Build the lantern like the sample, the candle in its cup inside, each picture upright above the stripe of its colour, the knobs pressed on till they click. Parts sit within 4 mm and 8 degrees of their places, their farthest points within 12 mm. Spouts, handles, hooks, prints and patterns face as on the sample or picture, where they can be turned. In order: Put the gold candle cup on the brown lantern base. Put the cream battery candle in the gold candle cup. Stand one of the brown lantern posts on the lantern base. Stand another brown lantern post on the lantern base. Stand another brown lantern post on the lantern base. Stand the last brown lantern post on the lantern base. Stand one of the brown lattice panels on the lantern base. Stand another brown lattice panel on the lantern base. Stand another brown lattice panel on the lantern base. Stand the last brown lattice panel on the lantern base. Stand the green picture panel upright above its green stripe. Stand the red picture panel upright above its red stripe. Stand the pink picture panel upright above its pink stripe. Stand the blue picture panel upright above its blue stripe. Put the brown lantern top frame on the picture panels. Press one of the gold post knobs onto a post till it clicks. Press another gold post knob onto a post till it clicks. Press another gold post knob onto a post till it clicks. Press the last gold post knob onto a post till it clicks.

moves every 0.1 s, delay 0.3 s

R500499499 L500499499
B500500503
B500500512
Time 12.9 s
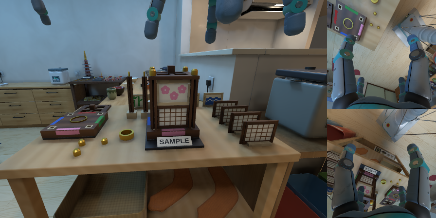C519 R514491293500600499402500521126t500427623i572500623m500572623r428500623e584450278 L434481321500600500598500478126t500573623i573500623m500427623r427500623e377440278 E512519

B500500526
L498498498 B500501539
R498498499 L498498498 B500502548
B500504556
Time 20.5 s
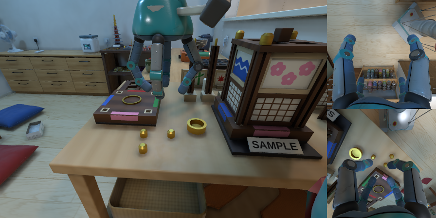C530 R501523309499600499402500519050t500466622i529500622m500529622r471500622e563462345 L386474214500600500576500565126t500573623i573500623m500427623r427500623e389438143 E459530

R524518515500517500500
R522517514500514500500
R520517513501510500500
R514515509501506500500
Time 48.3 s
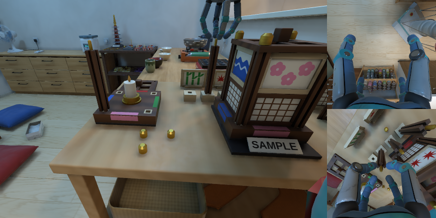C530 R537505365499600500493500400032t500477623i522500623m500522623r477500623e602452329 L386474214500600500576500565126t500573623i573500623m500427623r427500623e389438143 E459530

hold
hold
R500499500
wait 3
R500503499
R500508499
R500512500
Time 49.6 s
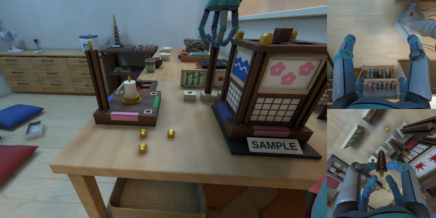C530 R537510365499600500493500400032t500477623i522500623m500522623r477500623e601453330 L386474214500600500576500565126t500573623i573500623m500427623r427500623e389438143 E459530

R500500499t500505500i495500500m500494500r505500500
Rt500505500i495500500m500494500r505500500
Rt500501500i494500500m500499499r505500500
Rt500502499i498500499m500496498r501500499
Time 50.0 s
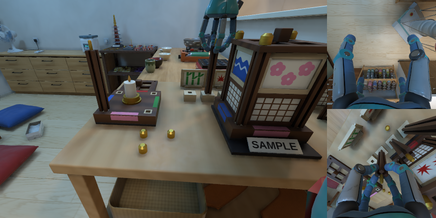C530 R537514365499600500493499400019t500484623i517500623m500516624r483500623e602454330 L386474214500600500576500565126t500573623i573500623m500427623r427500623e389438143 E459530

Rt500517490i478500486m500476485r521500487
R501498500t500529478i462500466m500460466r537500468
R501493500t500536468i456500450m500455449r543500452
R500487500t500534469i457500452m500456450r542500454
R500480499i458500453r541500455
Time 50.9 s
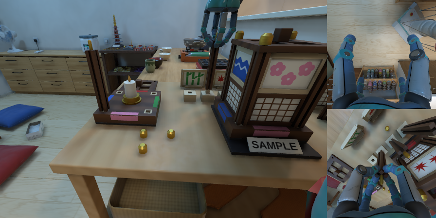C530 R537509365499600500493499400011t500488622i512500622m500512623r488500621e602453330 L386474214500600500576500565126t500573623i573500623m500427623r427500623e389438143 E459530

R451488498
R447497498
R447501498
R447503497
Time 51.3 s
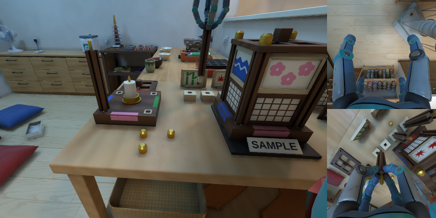C530 R527498365499600500493499400011t500488622i512500622m500512623r488500621e594452334 L386474214500600500576500565126t500573623i573500623m500427623r427500623e389438143 E459530

R447503497
R447502497e450504507
R447503498e449502503
R448503498e449501499
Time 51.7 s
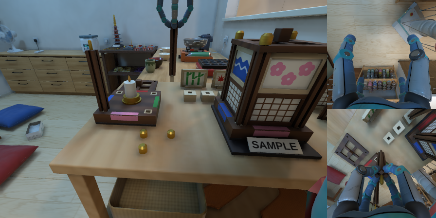C530 R504498363499600499493499400011t500488622i512500622m500512623r488500621e573456343 L386474214500600500576500565126t500573623i573500623m500427623r427500623e389438143 E459530

R449503497
R453504497
R460505498
R475506499
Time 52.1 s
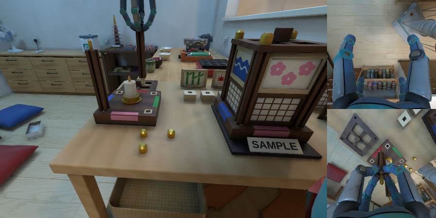C530 R480500362499600499493499400011t500488622i512500622m500512623r488500621e551457344 L386474214500600500576500565126t500573623i573500623m500427623r427500623e389438143 E459530

R488506499
R497504499
hold
hold
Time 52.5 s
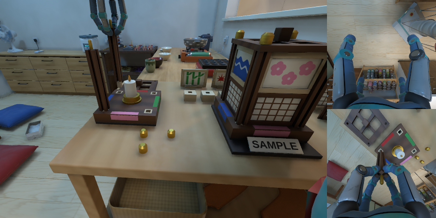C530 R463503361499600499493499400011t500488622i512500622m500512623r488500621e533459341 L386474214500600500576500565126t500573623i573500623m500427623r427500623e389438143 E459530

R501498500
hold
R501500500499500499500
R501501500
R501503500499500499500
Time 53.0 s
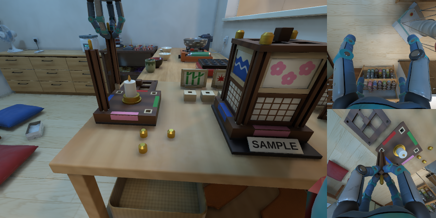C530 R462504361499600499493499400011t500488622i512500622m500512623r488500621e532460340 L386474214500600500576500565126t500573623i573500623m500427623r427500623e389438143 E459530

R501504500
R501504499
R500504499
R500503499
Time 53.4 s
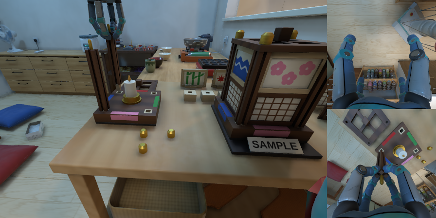C530 R462505362500600498493498400011t500488622i512500622m500512623r488500621e531460340 L386474214500600500576500565126t500573623i573500623m500427623r427500623e389438143 E459530

R501504499
R501505499
R501506500
R500507500
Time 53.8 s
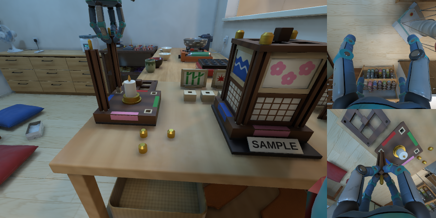C530 R462507362500600498493498400011t500488622i512500622m500512623r488500621e531461340 L386474214500600500576500565126t500573623i573500623m500427623r427500623e389438143 E459530

R500508500
R501509500
R501509499
R501509499
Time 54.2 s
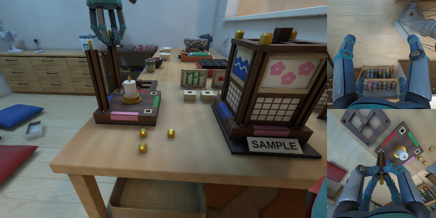C530 R462509362500600498493498400011t500488622i512500622m500512622r488500621e531462341 L386474214500600500576500565126t500573623i573500623m500427623r427500623e389438144 E459530

R501510500
R501510500
R501510500
R501509500
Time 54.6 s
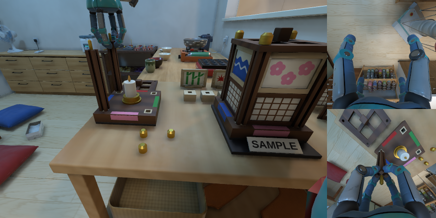C530 R462511362500600498493498400011t500488622i512500622m500512622r488500621e532463341 L386474214500600500576500565126t500573623i573500623m500427623r427500623e389438144 E459530

R501510499
R501508500
R501505500
R501503500
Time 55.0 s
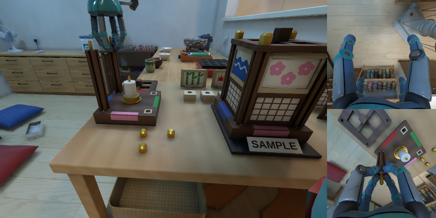C530 R462512362500600498493498400011t500488622i512500622m500512622r488500621e532464341 L386474214500600500576500565126t500573623i573500623m500427623r427500623e389438144 E459530

R501501500
R501499500
hold
hold
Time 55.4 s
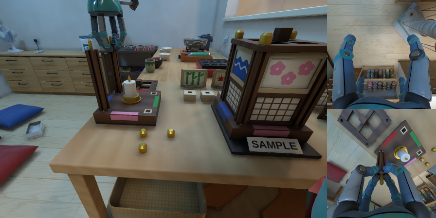C530 R462512362500600498493498400011t500488622i512500622m500512622r488500621e532464341 L386474214500600500576500565126t500573623i573500623m500427623r427500623e389438144 E459530

Rt500525481i465500470m500464469r534500471
Rt500508496i488500494m500487494r512500494
Rt500499500i501500500m500501500r499500500
R500498500t500498500i502500500m500502500r498500500
R500495500t500497499i502500499m500502499r498500499
R500489499t500496499i504500499m500504499r497500499
R501477499t500494500i505500500m500506499r495500500
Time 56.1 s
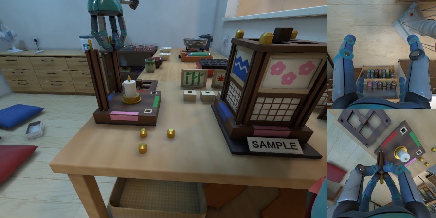C530 R462512362500600498493498400015t500486623i514500623m500514623r486500622e532464341 L386474214500600500576500565126t500573623i573500623m500427623r427500623e389438144 E459530

R501468499t500496501i505500500m500506500r495500501
R500464499i504500501m500504501e496481496
R500467500t500499501i502500501m500501501r498500501e496480495
R500475500r499500501e497486496
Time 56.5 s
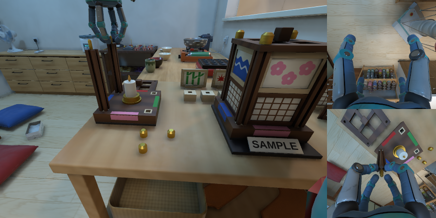C530 R463506362500600498493498400025t500481622i519500622m500519622r482500622e531462340 L386474214500600500576500565126t500573623i573500623m500427623r427500623e389438143 E459530

R501484499
R501491499
hold
hold
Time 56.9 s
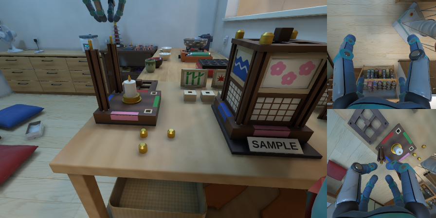C530 R462494362500600498493498400029t500479623i522500623m500521623r479500623e530455339 L386474214500600500576500565126t500573623i573500623m500427623r427500623e389438143 E459530

hold
B500500496
B498500483
B496500465
R503498500 L502498500 B494499450
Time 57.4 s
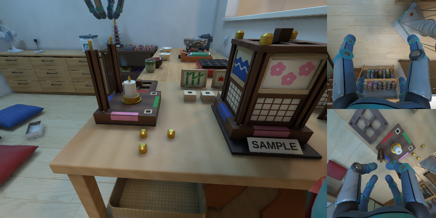C530 R463493361500600498493498400029t500479623i522500623m500521623r479500623e530454339 L386474214500600500576500565126t500573623i573500623m500427623r427500623e389438143 E459530

B494498441
R501500501 B493496435
B494495435
L501499500 B495493442
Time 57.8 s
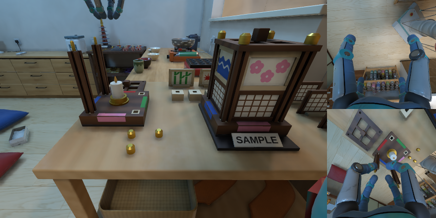C530 R463493362500600498493498400029t500479623i522500623m500521623r479500623e530454339 L386474214500600500576500565126t500573623i573500623m500427623r427500623e389438144 E459530

B496490456
R498500500 L500499500 B497489473
L500499498
R499498497
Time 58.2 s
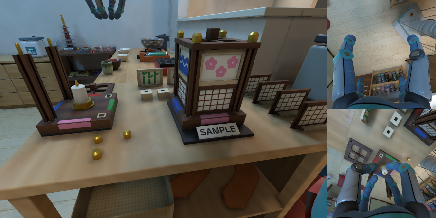C530 R463493362500600498493498400029t500479623i522500623m500521623r479500623e530454339 L386474215500600500576500565126t500573623i573500623m500427623r427500623e389438144 E459530

R500497497 L501498497
hold
hold
hold
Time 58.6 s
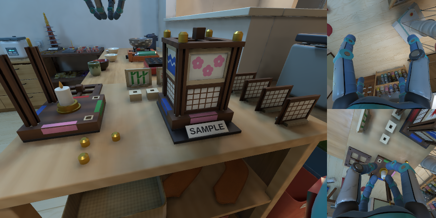C530 R463493362500600498493498400029t500479623i522500623m500521623r479500623e530454339 L386474214500600500576500565126t500573623i573500623m500427623r427500623e389438143 E459530

hold
R507498501 B500500500
R514499503500499500500
R526501508500496500500
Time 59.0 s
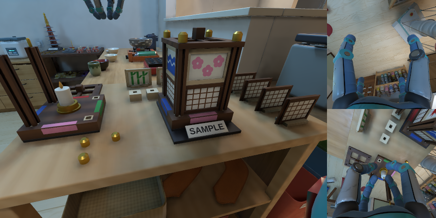C530 R462493361500600498493498400029t500479623i522500623m500521623r479500623e530454338 L386474214500600500576500565126t500573623i573500623m500427623r427500623e389438143 E459530

R538500509500493500500t500498500i501500500m500502500r498500500
R548500510501491501500
R551502513501490501500
R552506514500489500500
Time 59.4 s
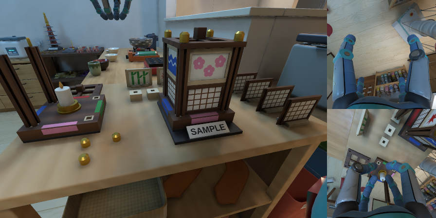C530 R468493363501600498496498400029t500479623i522500623m500521623r479500623e536454340 L386474214500600500576500565126t500573623i573500623m500427623r427500623e389438143 E459530

R551509513500488500500e548502500
R543516510500489500500e541504498
R532522507500492500500e530508498
R517521505500495500500e516507499
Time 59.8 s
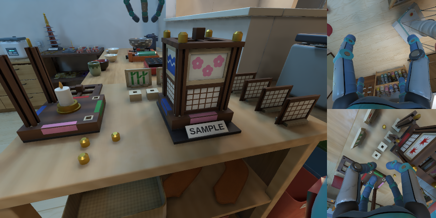C530 R490495369500600499511499401032t500477623i522500623m500523623r477500623e557456344 L386474214500600500576500565126t500573623i573500623m500427623r427500623e389438143 E459530

R506515502
R501507499500499500500
hold
hold
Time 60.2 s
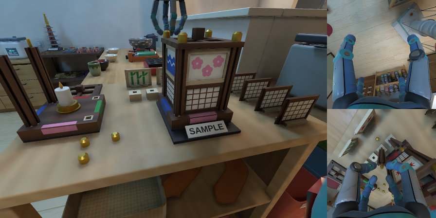C530 R504504373499600499523500403033t500477623i522500623m500523623r477500623e570458344 L386474214500600500576500565126t500573623i573500623m500427623r427500623e389438143 E459530

hold
R500502500
R500507500
R501513499
